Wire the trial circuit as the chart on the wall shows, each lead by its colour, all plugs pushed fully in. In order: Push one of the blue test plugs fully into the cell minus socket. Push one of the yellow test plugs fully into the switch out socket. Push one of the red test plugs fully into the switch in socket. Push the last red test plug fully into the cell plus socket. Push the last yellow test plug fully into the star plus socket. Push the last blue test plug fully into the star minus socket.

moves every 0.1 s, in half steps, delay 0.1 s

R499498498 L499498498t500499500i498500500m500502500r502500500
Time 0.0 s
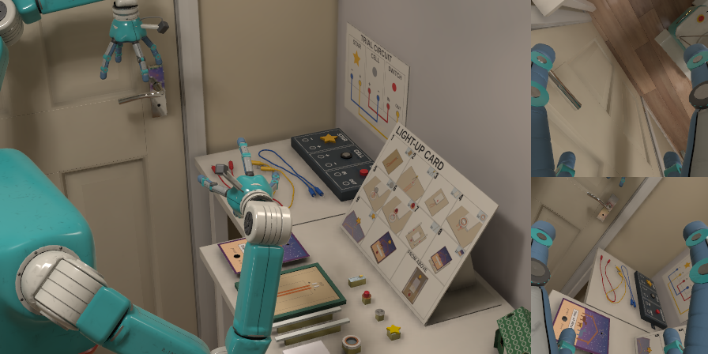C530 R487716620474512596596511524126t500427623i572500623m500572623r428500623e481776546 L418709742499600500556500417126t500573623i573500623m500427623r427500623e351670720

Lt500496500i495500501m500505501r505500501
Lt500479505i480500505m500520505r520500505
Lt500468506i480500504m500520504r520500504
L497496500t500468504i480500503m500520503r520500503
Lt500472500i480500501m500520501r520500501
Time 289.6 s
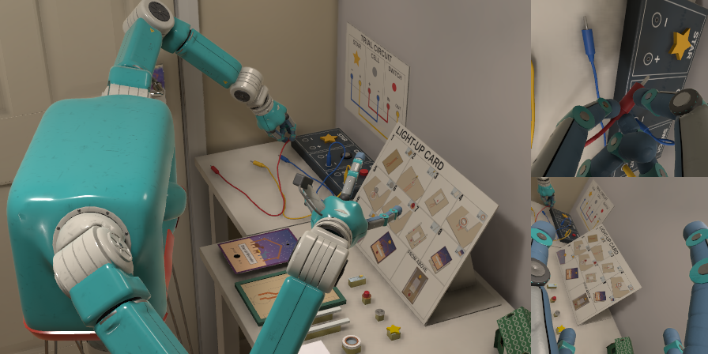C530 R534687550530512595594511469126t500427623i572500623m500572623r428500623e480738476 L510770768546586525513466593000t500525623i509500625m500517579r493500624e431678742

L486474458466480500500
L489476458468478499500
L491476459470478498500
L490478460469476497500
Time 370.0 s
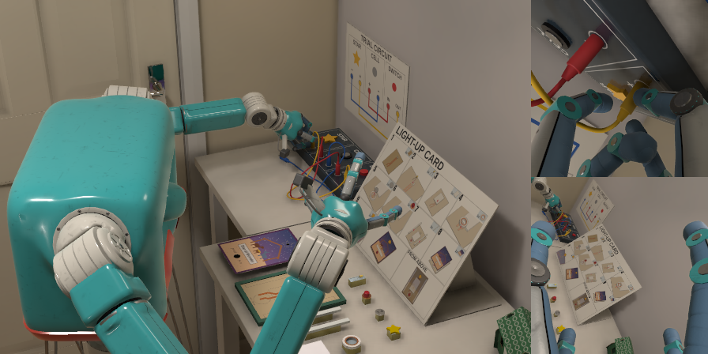C530 R534687550530512595594511469126t500427623i572500623m500572623r428500623e481738476 L528778786570557543448582476000t500525623i517500624m500517579r483500624e424742734

L485474494501506506500
L480470493503510510500
L477472492504512516500
L475478491504516520500
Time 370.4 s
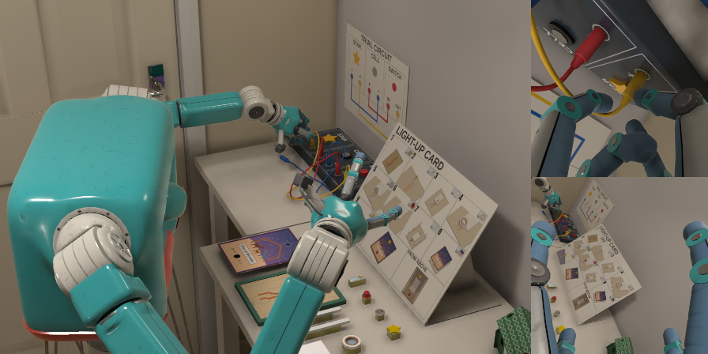C530 R534687550530512595594511469126t500427623i572500623m500572623r428500623e481738476 L525773785568561540442579480000t500525623i517500624m500517579r483500624e421736737

L471490493506520524500
L472500495505522527500
L472506495506524528500
L473506496507524530500
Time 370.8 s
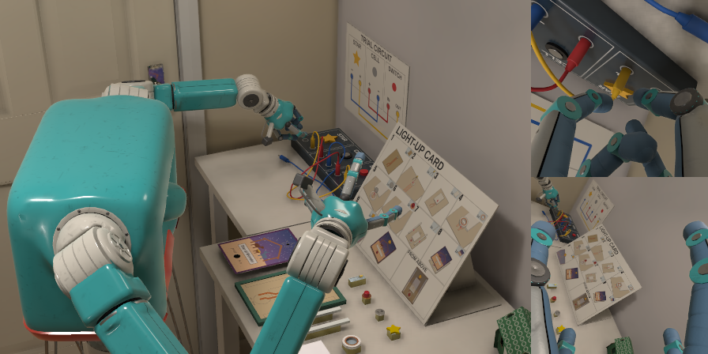C530 R534687550530512595594511469126t500427623i572500623m500572623r428500623e481738476 L519772783562571534426567493000t500525623i517500624m500517579r483500624e418725741

L476508497507522530500
L478506498508522527500
L483506498508524527500
L487506498506524528500
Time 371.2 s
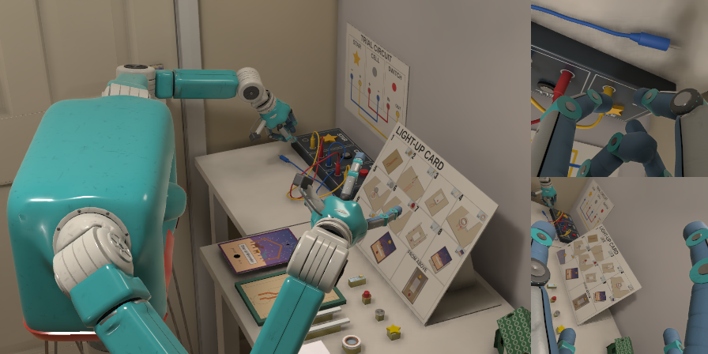C530 R534687550530512595594511469126t500427623i572500623m500572623r428500623e481738476 L514774782550581529414550510000t500525623i517500624m500517579r483500624e420718743

L492504498507524530500
L495504498506522528500
L497504499506522528500
L496506500506524528500
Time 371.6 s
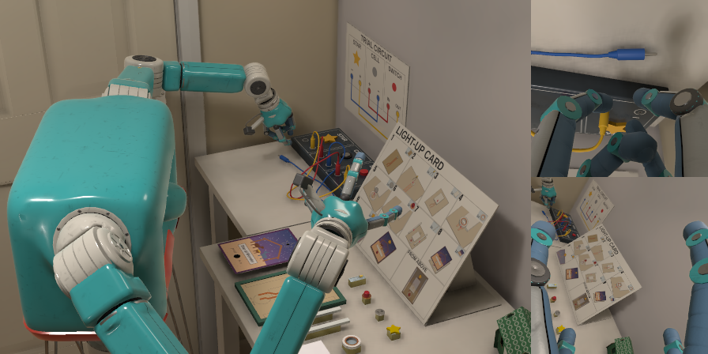C530 R534687550530512595594511469126t500427623i572500623m500572623r428500623e481738476 L512776782536590526408529527000t500525623i517500624m500517579r483500624e427715744

L496504500509524529500
L496504497509524529500
L496504497506522528500
L496506497506522528500
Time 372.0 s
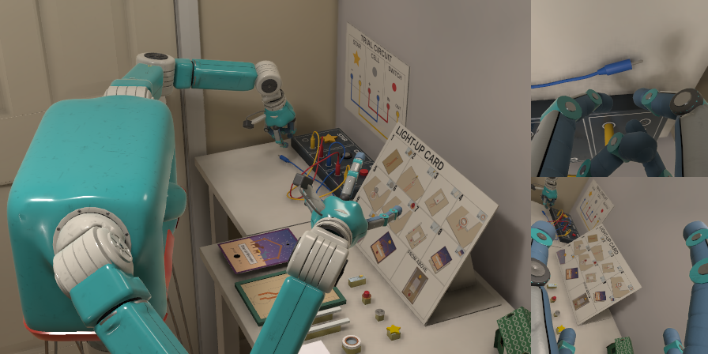C530 R534687550530512595594511469126t500427623i572500623m500572623r428500623e481738476 L511778782521594526411507545000t500525623i517500624m500517579r483500624e434714744

L497506499506524528500
L496506500508524527500
L495506498508522527500
L495506498509522529500
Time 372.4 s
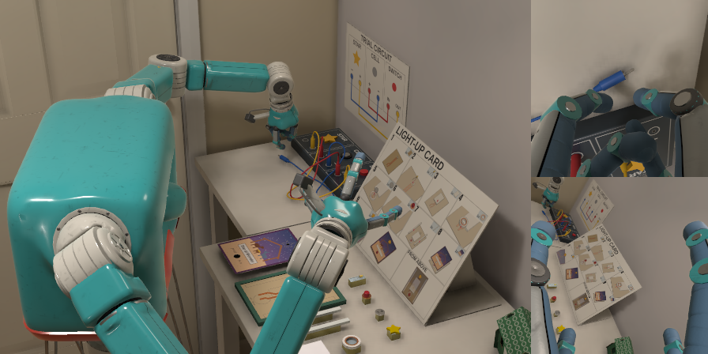C530 R534687550530512595594511469126t500427623i572500623m500572623r428500623e481738476 L510780782505596529420486559000t500525623i517500624m500517579r483500624e441715743

L498508496507524530500
L500512496506524528500
L503516496506524528500
L504520495508522527500
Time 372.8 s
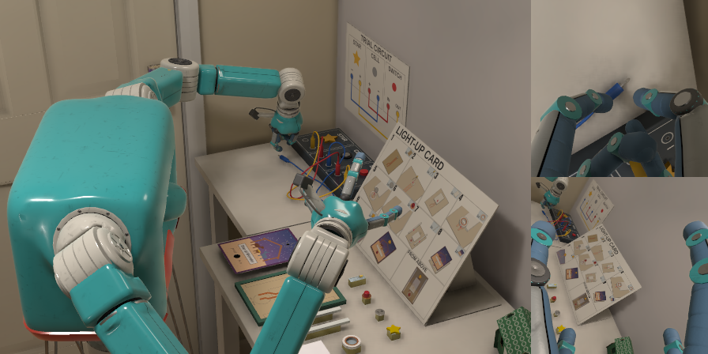C530 R534687550530512595594511469126t500427623i572500623m500572623r428500623e481738476 L509782781490593534437467570000t500525623i517500624m500517579r483500624e448718741

L506518494507520526500
L504518495507516521500
L503512496505512513500
L501508497503508510500
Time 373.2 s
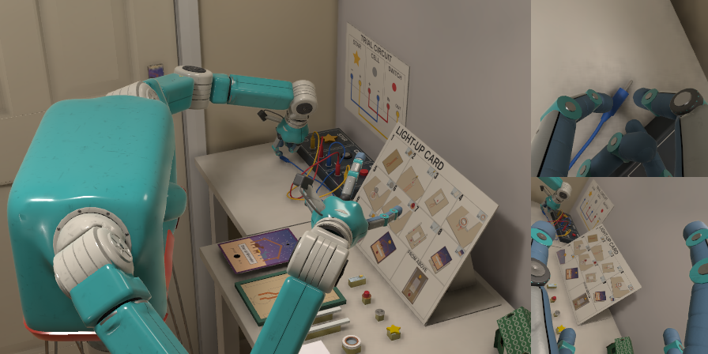C530 R534687550530512595594511469126t500427623i572500623m500572623r428500623e481738476 L510787780479589541453454575000t500525623i517500624m500517579r483500624e455722738

hold
hold
hold
hold
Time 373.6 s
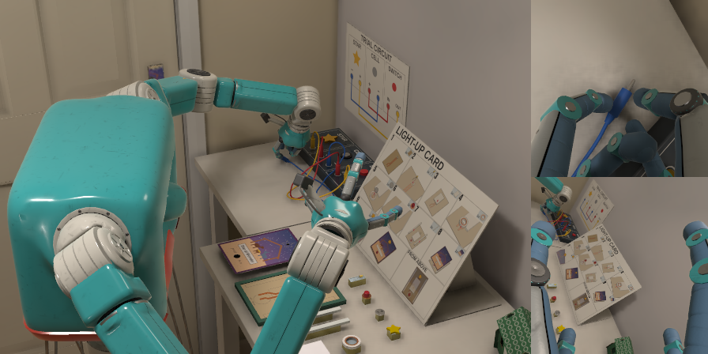C530 R534687550530512595594511469126t500427623i572500623m500572623r428500623e481738476 L510788780477588542457452576000t500525623i517500624m500517579r483500624e456722738

L496502500
L496508500
L495512498
L493512499
L491510496501498502500
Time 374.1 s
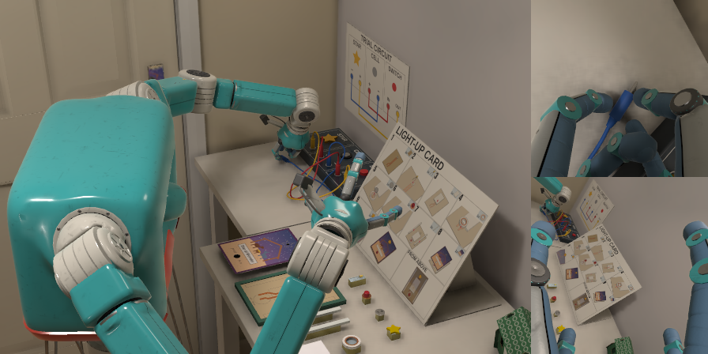C530 R534687550530512595594511469126t500427623i572500623m500572623r428500623e481738476 L510790780477588542457452576000t500525623i517500624m500517579r483500624e455723738

L490506494
L492502493501498502500
L493500495501498502500
hold
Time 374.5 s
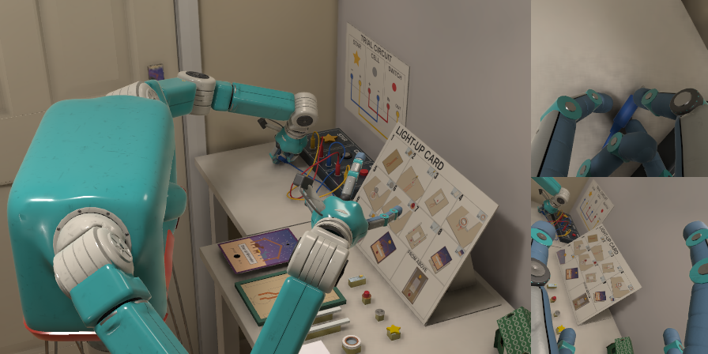C530 R534687550530512595594511469126t500427623i572500623m500572623r428500623e481738476 L508791779475587543456451575000t500525623i517500624m500517579r483500624e455724738

hold
hold
hold
hold
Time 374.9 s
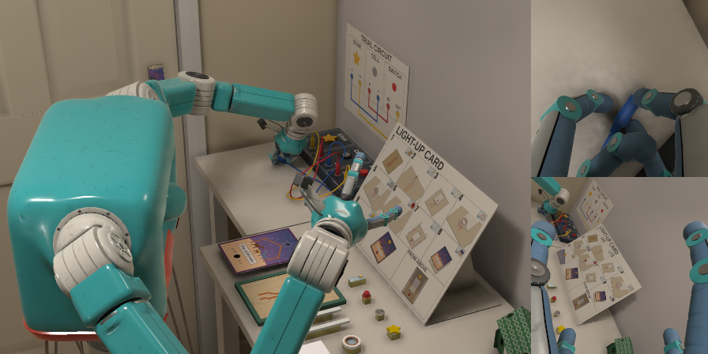C530 R534687550530512595594511469126t500427623i572500623m500572623r428500623e481738476 L508792779475587543456450575000t500525623i517500624m500517579r483500624e455724738

hold
L505500502505494502500
L508500502508490502500
L507500501
